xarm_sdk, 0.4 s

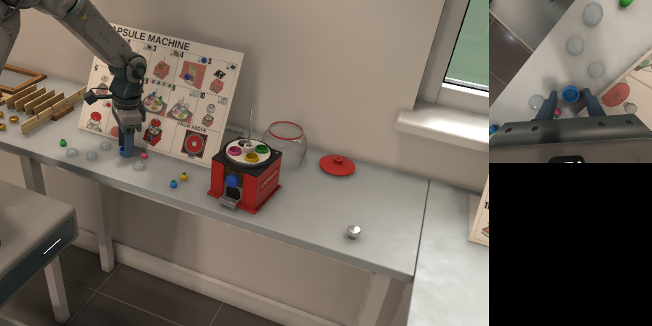R 125 467 23, -6 -6 -100, -75 66 0, 48. Base. Camera 780 -419 718, -29 78 -56, 92 39 7
arm.set_servo_cartesian([125.5, 467.1, 23.5, 179.8, -5.0, -131.0])
arm.set_gripper_position(367)
base.move(0.0, 0.0, 0.0)

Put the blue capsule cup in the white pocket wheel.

arm.set_servo_cartesian([125.9, 466.9, 24.0, 179.8, -5.0, -131.1])
arm.set_gripper_position(190)
base.move(0.2, 0.0, 0.0)
